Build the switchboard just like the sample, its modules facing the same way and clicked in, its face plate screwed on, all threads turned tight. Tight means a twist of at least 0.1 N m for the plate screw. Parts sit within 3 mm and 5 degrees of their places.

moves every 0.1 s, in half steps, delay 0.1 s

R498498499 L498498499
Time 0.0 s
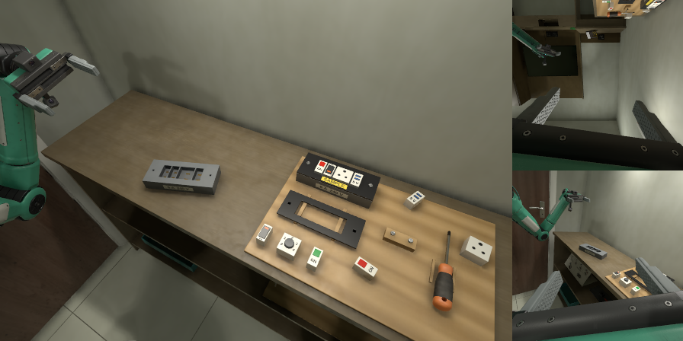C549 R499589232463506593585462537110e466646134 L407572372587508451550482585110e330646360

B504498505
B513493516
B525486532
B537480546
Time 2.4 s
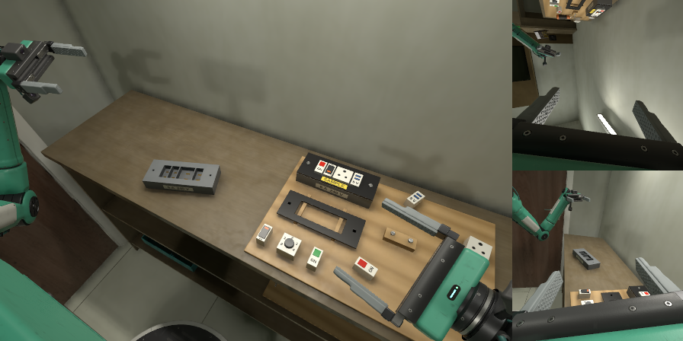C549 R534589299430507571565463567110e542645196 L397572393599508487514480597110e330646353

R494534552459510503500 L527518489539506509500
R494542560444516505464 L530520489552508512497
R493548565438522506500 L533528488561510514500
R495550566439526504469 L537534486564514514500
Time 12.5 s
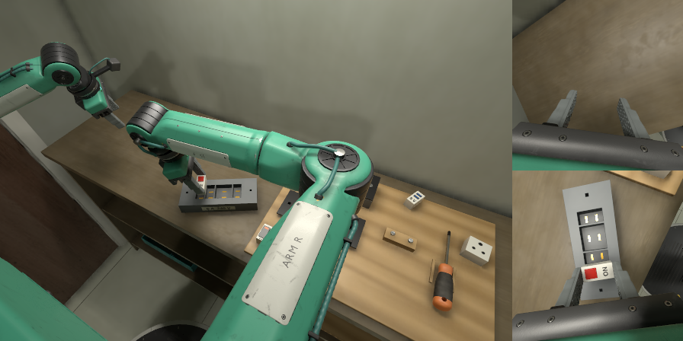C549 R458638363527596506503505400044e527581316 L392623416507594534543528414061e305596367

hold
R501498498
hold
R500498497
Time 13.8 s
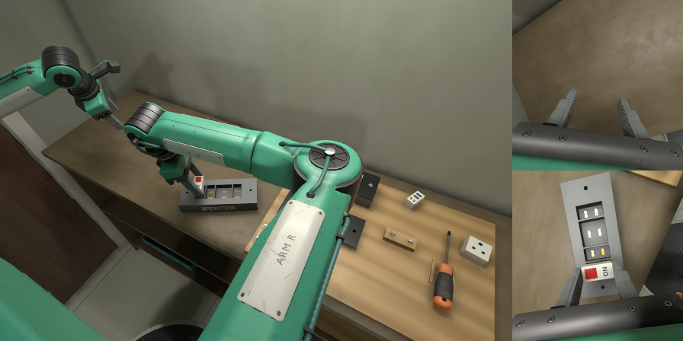C549 R456639363527596505501504400044e524582318 L391624417506594534543528414061e304596366

R498518496
R500514497500500500500
R501508496
R502504494497500497500
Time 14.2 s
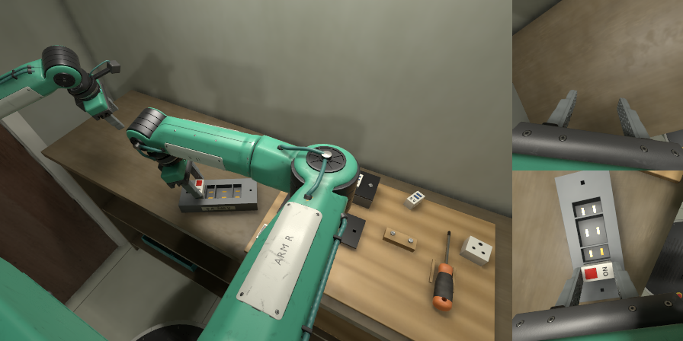C549 R456643363527596503501503400044e524584318 L391624417506594534543528414061e304596366

R501504496494500492500e480492512
R498506496492500488500e470484517
R498504496
L503496497
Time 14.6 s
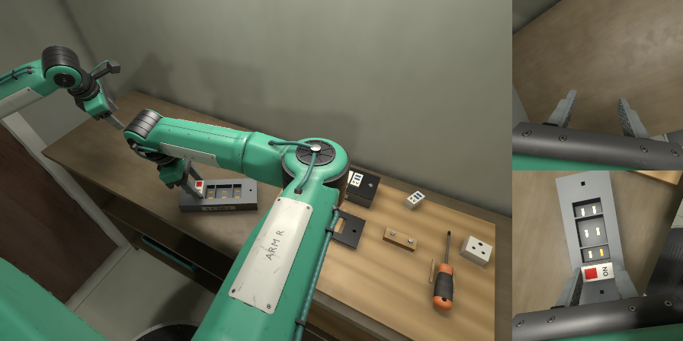C549 R456644364533594500501500400044e520582320 L391624417506594534543528414061e304596366

R501500496
hold
R501502496
R501510496498500499500
R501520496
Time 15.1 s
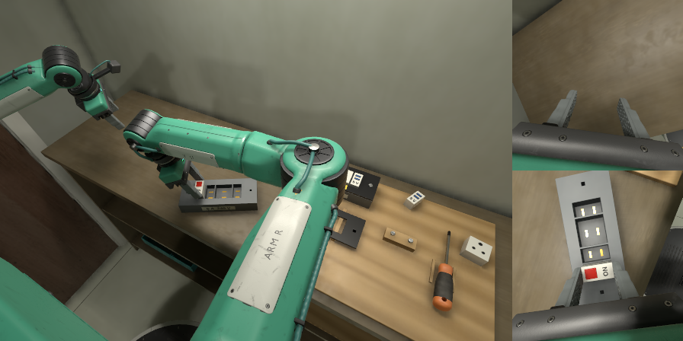C549 R456644364533595500501500400044e520582320 L391624417506594534543528414061e304596366

R501528496
R501534496
R501540496
R501542496
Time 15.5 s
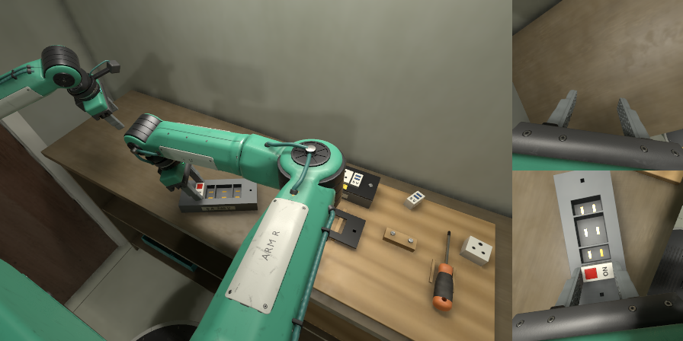C549 R456646364534594500501500400044e519583320 L391624417506594534543528414061e304596366

hold
R501538496
R501526496
R501512496
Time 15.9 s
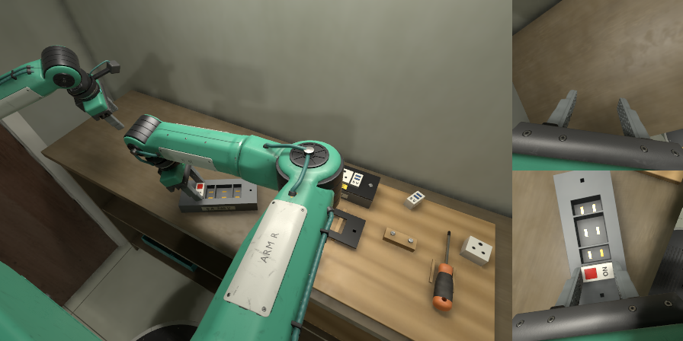C549 R456647364534594500501500400044e519584321 L391624417506594534543528414061e304596366

R501504496
R499498494
R499496494
hold
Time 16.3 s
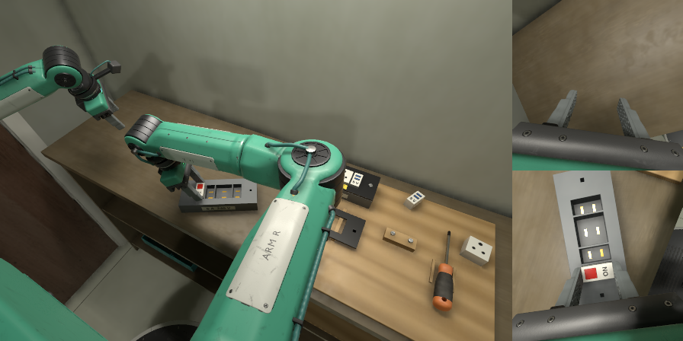C549 R456647364534594500501500400044e519583320 L391625417506594534543528414061e304597366

hold
hold
R499498494
R499500494499500502512
hold
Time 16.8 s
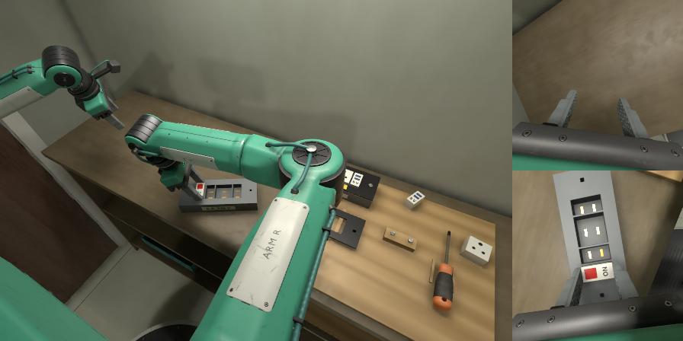C549 R456647364534594500501500400044e519583320 L391624417506594534543528414061e304596366

hold
hold
R501496498
R501482498499498502500
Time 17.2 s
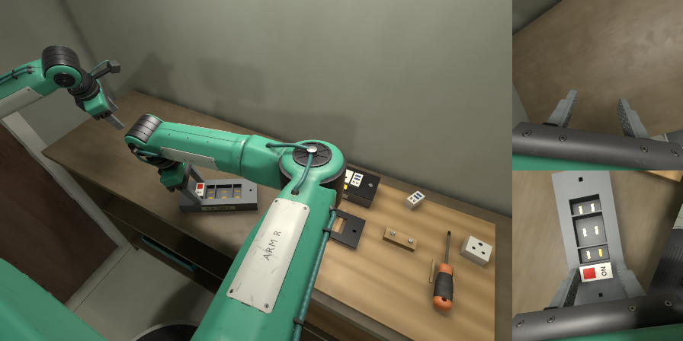C549 R456647363533594500501499400056e520584320 L391624417506594534543528414061e304596366

R504464495499494502500
R513458490499480504503
R525460482501462508500
R533466475501446511500
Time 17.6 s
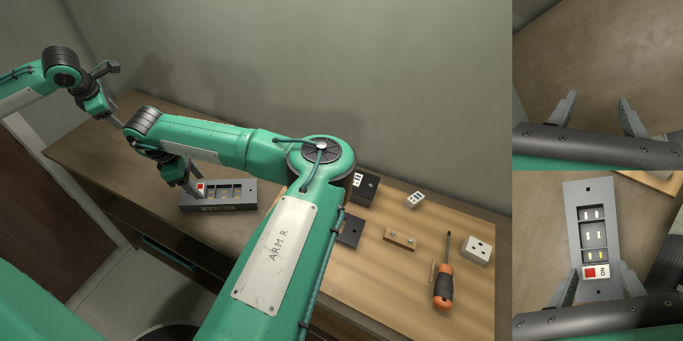C549 R458640362531595503512499401059e522580319 L391624417506594534543528414061e304596366

R538472472501436511500
R541480472501432508500
R543484470502432507503
R542486467503432505500
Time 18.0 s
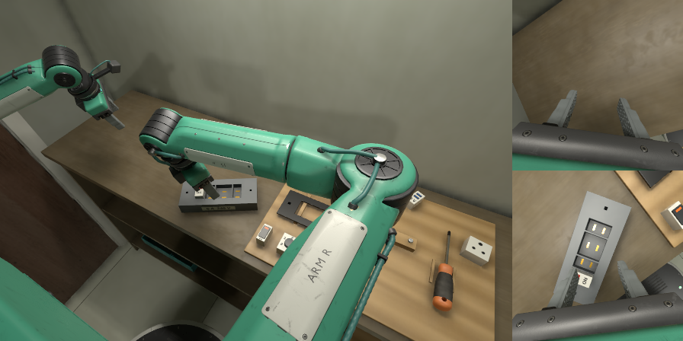C549 R466634357519597516557502418062e538576309 L391624417506594534543528414061e304596366

R544488466503430503500e566488433
R544490466503430500500
R544492466503432500500
R544496466503432500500
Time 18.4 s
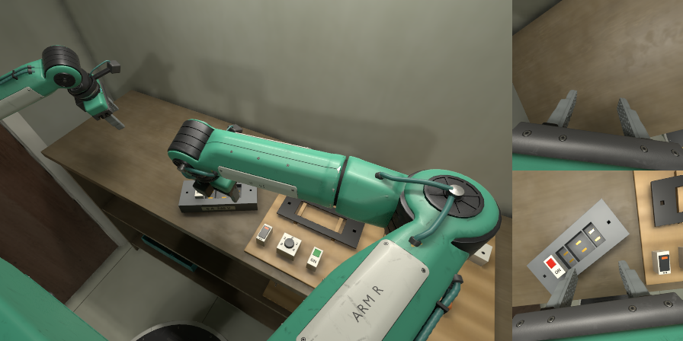C549 R476632350506597525591505458062e553574295 L391624417506594534543528414061e304597366

R545498464501432498500
R546500463503432497500
R545502462503432497500e539500421
R545504462501432496500
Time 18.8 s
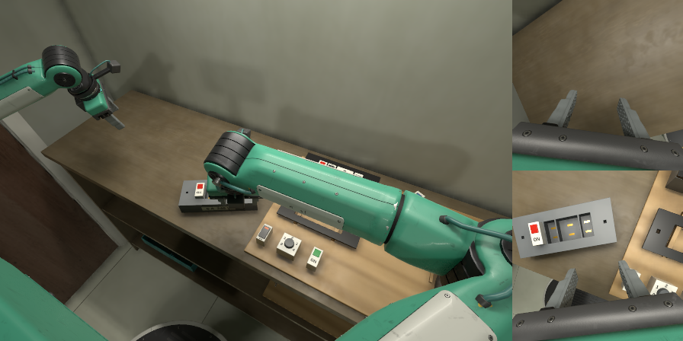C549 R486632343494596528600504508062e565575278 L391624417506594534543528414061e304597366

R543506463501432496500
R540512463501430498500
R536516465503430500500
R530518470503434500500
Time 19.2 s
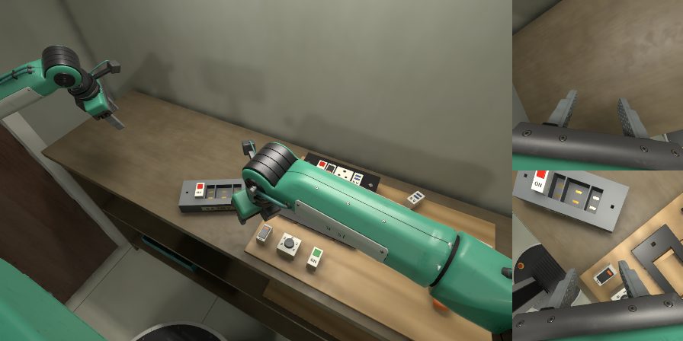C549 R495634336482596523583502556062e572576261 L391624417506594534543528414061e304596366

R522520477503438500500
R514520486502452501500e504506483
R508516491502466501500e502506491
R502508494502482501500e501508496
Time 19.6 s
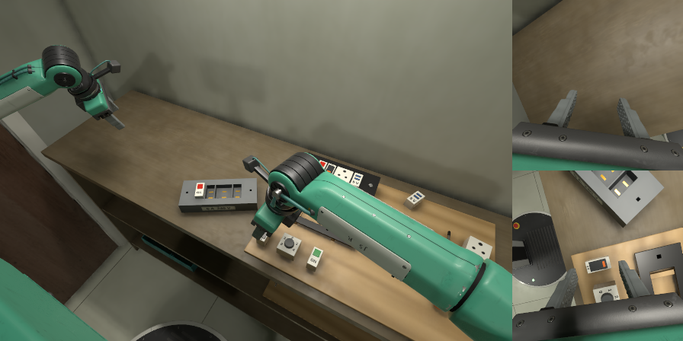C549 R499638332474595516553500585062e574579253 L391624417506594534543528414061e304596366

Re500506500
hold
hold
R498518499
R497536500
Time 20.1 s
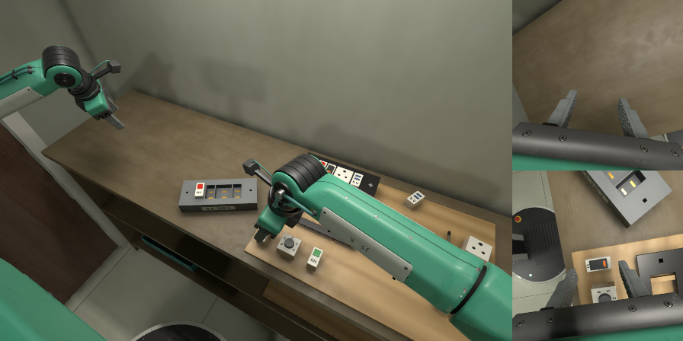C549 R500639332472595515549500587062e574580252 L391624417506594534543528414061e304596366

R496538502
R494530501
R496524499
R497518497
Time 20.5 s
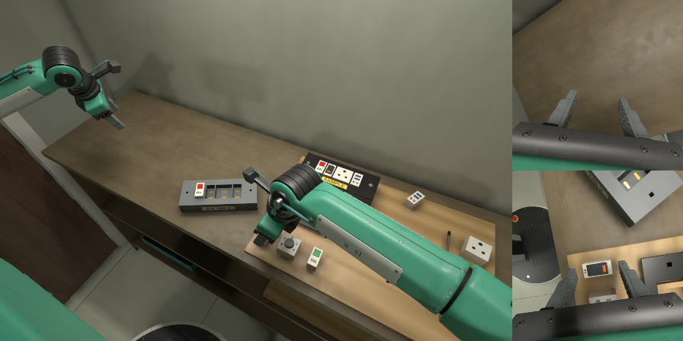C549 R499647332472595515549500587062e574584253 L391624417506594534543528414061e304596366

hold
hold
R500498500501502498473
hold
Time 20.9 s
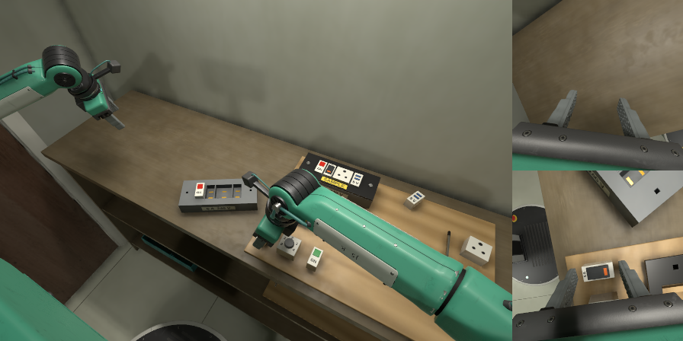C549 R498649332472595515549500587062e574585253 L391624417506594534543528414061e304596366

R500500497500500500500
hold
hold
hold
R498480499500502500500
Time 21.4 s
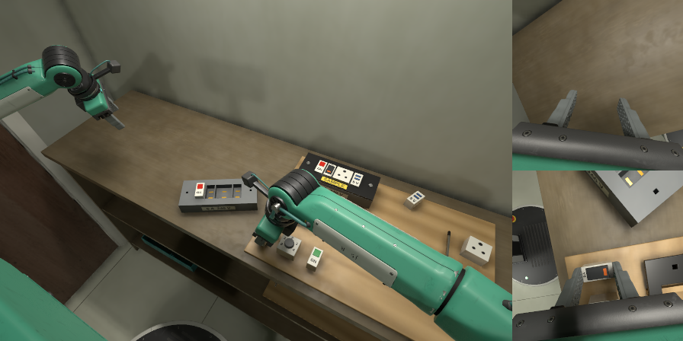C549 R498649332473595516550500587044e574585254 L391624417506594534543528414061e304596366

R496462502498508499500e500476510
R488456511496526499500
R478462521494544498500
R471468528494560498500
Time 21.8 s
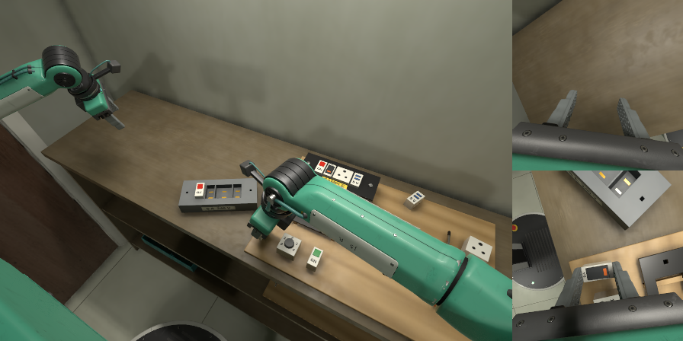C549 R497642334476595517561501579044e573581256 L391624417506594534543528414061e304596366

R466472532496570499500
R464478535496576499500e476484571
R462482536497576500500e472486575
R462484536499576502500e467492574
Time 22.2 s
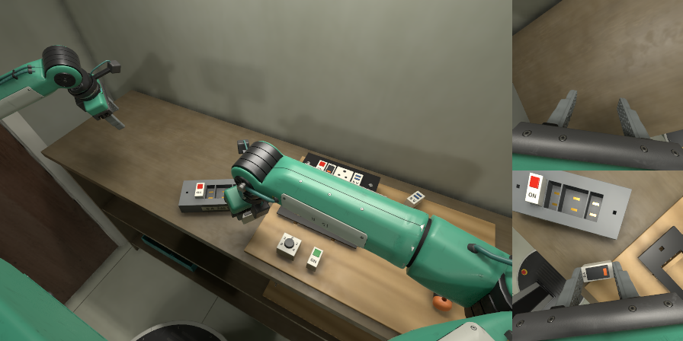C549 R489637341488597523593503537044e569578269 L391624417506594534543528414061e304596366

R462488534497576503500e464492572
R461490532497576503500
R461492532499576502500
R462492534499576502500
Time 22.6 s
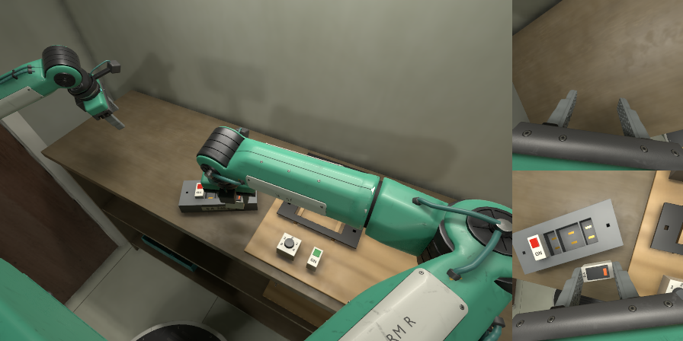C549 R480635349499597524598505481044e561576284 L391624417506594534543528414061e304596366

R462494534499574502500
R462496531499574502500e443498567
R460498529499576502500e439500564
R463500529500576500500e438504560
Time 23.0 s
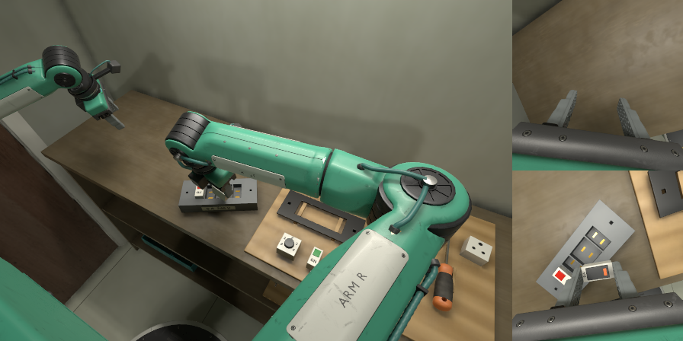C549 R472634357511598519573505431044e549576300 L391624417506594534543528414061e304596366

R467502525501576498500e442506551
R473506520501574496500e443508547
R479508516502570494500e449508541
R484510510502556494500
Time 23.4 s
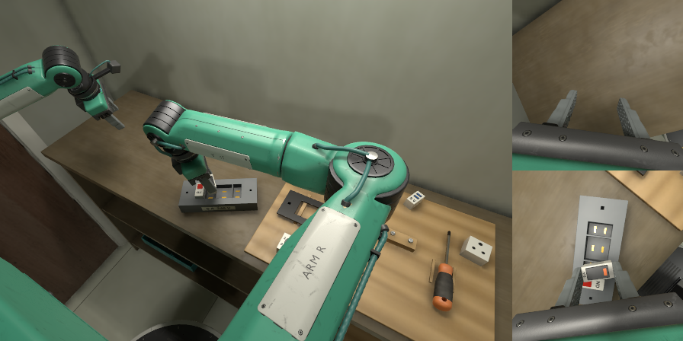C549 R464635362521597509525504403044e536577311 L391624417506594534543528414061e304596366

R492512504503536497500
R497506500501518498500
hold
hold
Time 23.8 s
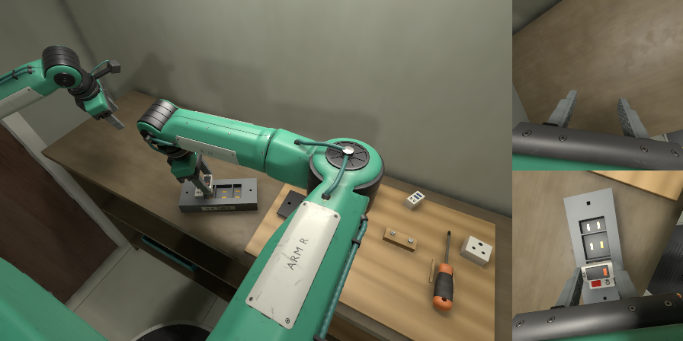C549 R463638363525597504501504400044e530578315 L391624417506594534543528414061e304596366

R501498496500500500500
hold
R501502498
R500512500
R498522499499502502500
R500522497
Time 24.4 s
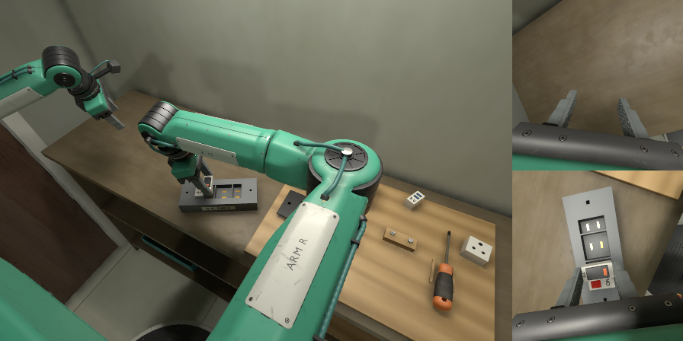C549 R463640364525597504501504400044e529579315 L391624417506594534543528414061e304596366

R500516497
R501508496
R502504494498500496500
R500506497496500492500
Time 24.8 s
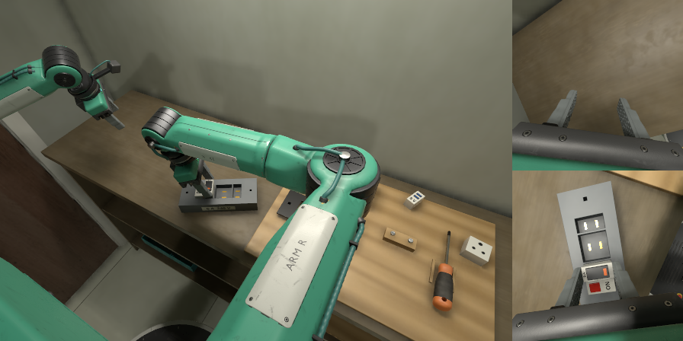C549 R463643363525597503500503400044e529581315 L391624417506594534543528414061e304596366

R498506499493500489500
R498504499494500492500
hold
hold
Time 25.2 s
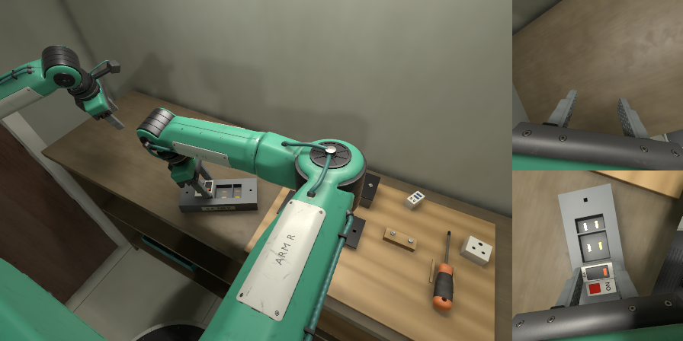C549 R462644364532595500500499400044e525581317 L391624417506594534543528414061e304596366

hold
R500510497
R500522497
R500532497
R500534497
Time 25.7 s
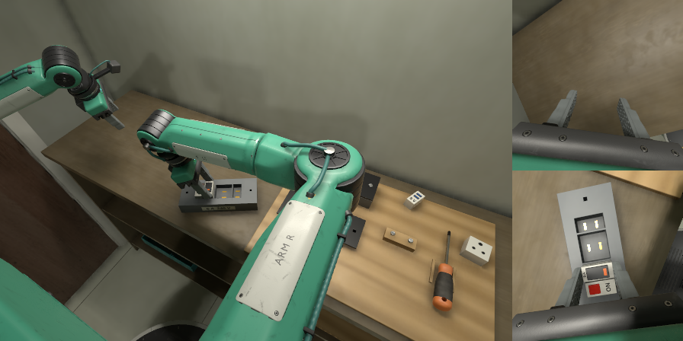C549 R462645364532595500500500400044e525582318 L391624417506594534543528414061e304596366

R500542497
R500542497
R500544497
R500540497
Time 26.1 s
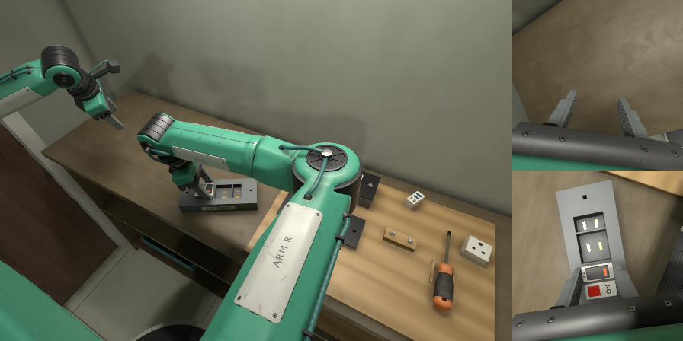C549 R462647364533594500500500400044e524583318 L391624417506594534543528414061e304596366

R500526497
R500512497
R500504497
R500498497
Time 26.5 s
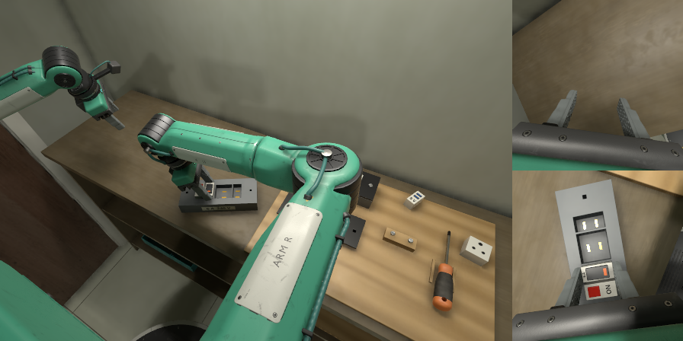C549 R462647364533595500500500400044e524583318 L391625417506594534543528414061e304597366

R500496497
hold
hold
hold
hold
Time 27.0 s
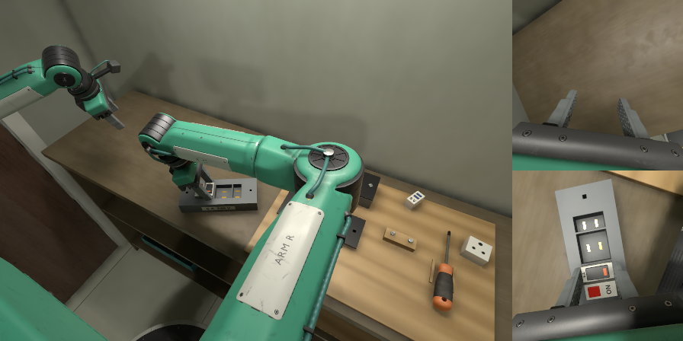C549 R462647364532595500500500400044e525583317 L391624417506594534543528414061e304596366

R500498497499500502512
hold
hold
hold
R503496497
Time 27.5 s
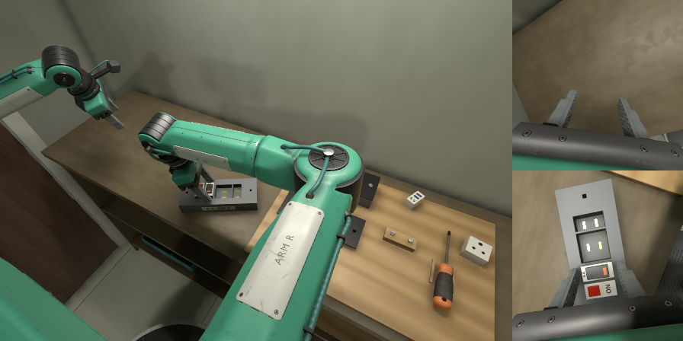C549 R462647364531595500500499400056e525583317 L391624417506594534543528414061e304596366

R509476495502500501500
R522456492
R554454482507504504503
R584464473513508506504
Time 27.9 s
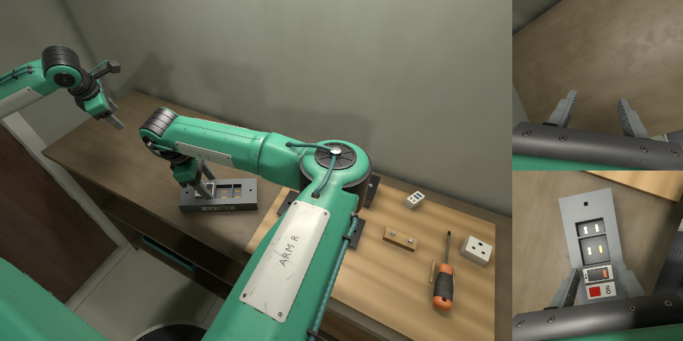C549 R465642363531595500500500400056e528580316 L391624417506594534543528414061e304596366

R602472470518508507500
R604478471521510507500
R604484471519512505500
R602488470518512507500e580498403
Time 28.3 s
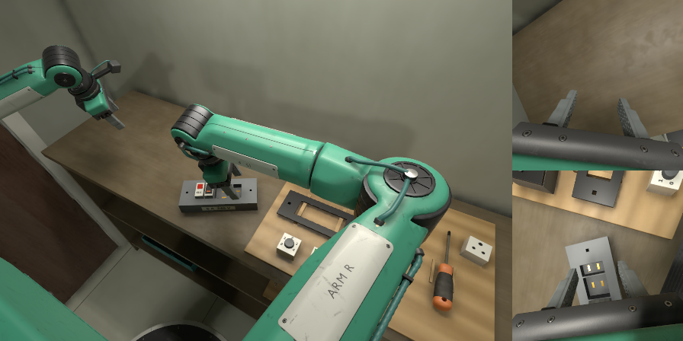C549 R485635358526596511494513401060e548577301 L391624417506594534543528414061e304596366

R602490470516510508500e573500399
R606490468515510507503e564502394
R606492468512512507500e554504397
R604492469511512506500e544504399
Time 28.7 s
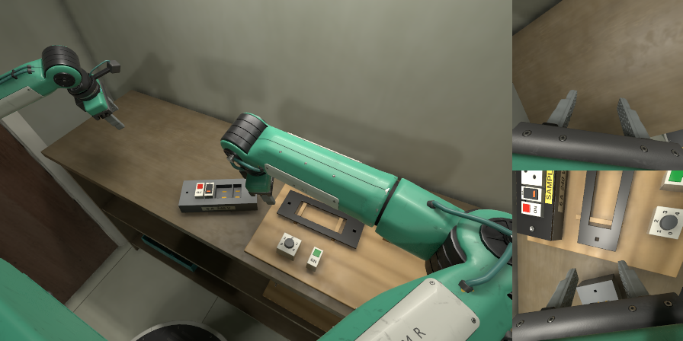C549 R508633353522595521485524404063e564577278 L391624417506594534543528414061e304596366

R605494467508512506500e536504403
R606498466506512505500e528506406
R606498466502514504500e522502417
R605498467499514504500e515504425
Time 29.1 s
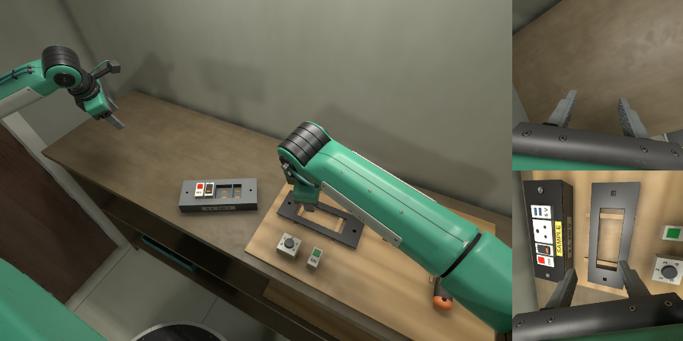C549 R531632347519595525474529408063e573577256 L391624417506594534543528414061e304596366

R605498467497514503500e511500436
R605500464496514502500
R606500463492514501500
R606502463489516501500
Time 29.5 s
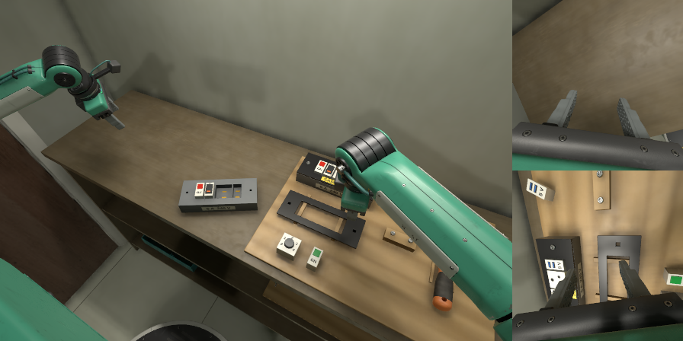C549 R555632340519596521464527411063e576577241 L391624417506594534543528414061e304596366

R606502463487516500500
R603502463486516499500e502494488
R604504461483516496500e502494501
R606506460481516495500e501498508
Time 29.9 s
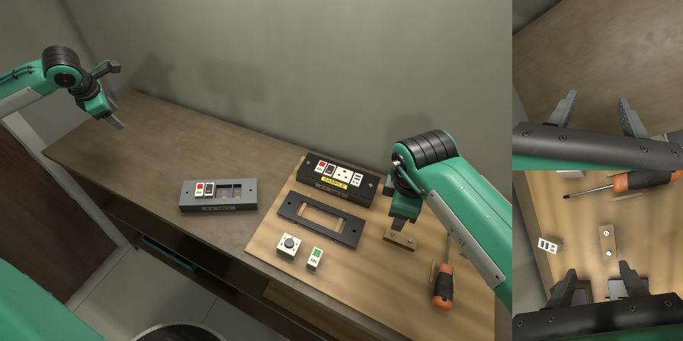C549 R578633333520597510454518413063e577577235 L391624417506594534543528414061e304596366

R604508461479516493500e499500517
R604510461478516492500e501500524
R601514462478516492500e499502533
R593516465479516491500e498504537
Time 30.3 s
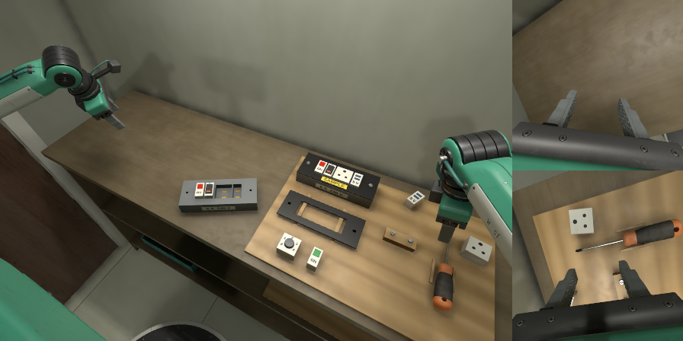C549 R602635326524597492444507418063e577577237 L391624417506594534543528414061e304596366

R570520472484512492500e498504537
R545522483488508493500
R520514491
hold
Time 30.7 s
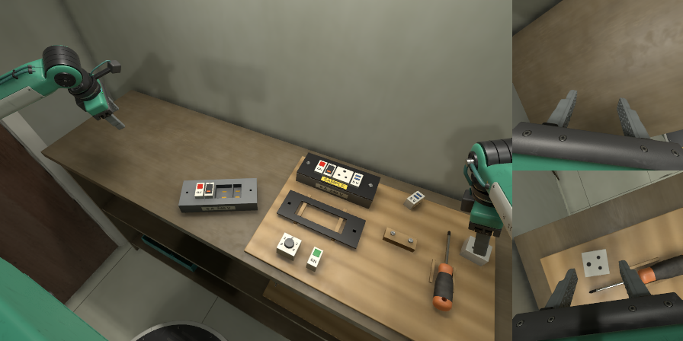C549 R618640320528593478436500423063e576578243 L391624417506594534543528414061e304596366

hold
R497498500500500500500
hold
R500502500
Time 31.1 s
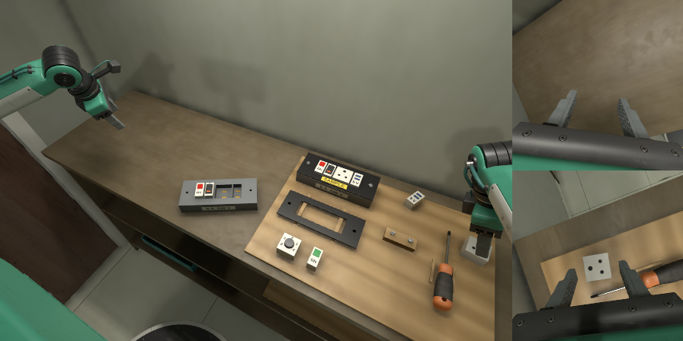C549 R619641320528593477436500423063e576578244 L391624417506594534543528414061e304596366

R501514498
R501528498
R501530498
R503526497
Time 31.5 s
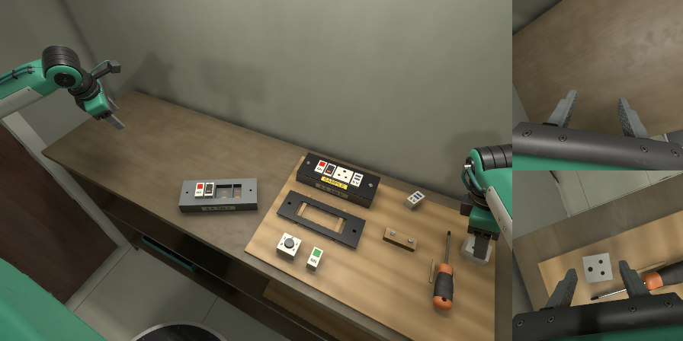C549 R619644320528593477436500423063e576579244 L391624417506594534543528414061e304596366

R501520496
R501514496
R500506497
hold
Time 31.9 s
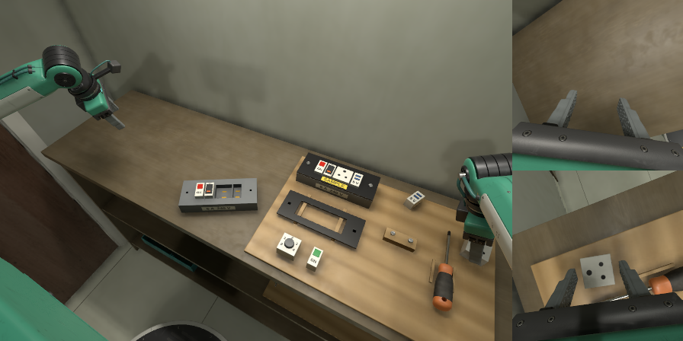C549 R620649320528593477436500423063e576581245 L391624417506594534543528414061e304596366

R498498499500500500471
hold
hold
hold
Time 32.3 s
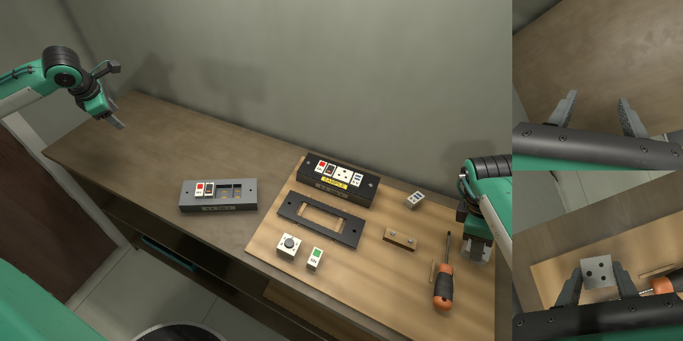C549 R620650320528593477436500423044e576581245 L391624417506594534543528414061e304596366

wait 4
R497498500
hold
hold
hold
R492476501
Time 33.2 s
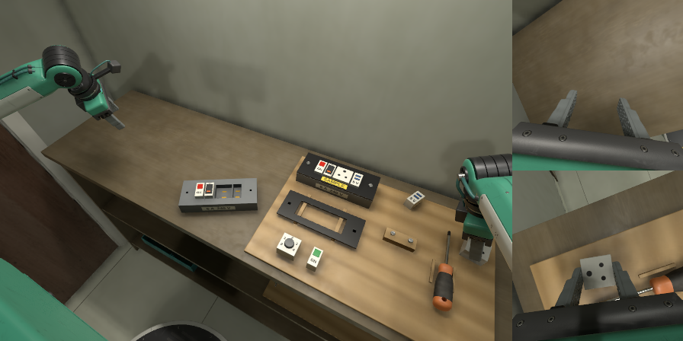C549 R620650320528593477436500423044e576581245 L391624417506594534543528414061e304596366

R481456505502498501500
R450450516507494504500
R419458526513490503500
R404470532517488504500
